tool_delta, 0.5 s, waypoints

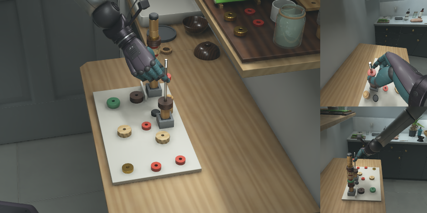R 20 867 1247, 63 77 13, 21 0 -98, 13, tips 16 26 124, 15 65 126, 7 44 65, -10 43 57, -22 41 52. Base. Camera 1061, 0 62 79, 100 -1 0

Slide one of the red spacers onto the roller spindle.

R452500556500500500487t500507499i501493498m500500500r500500500l500500500
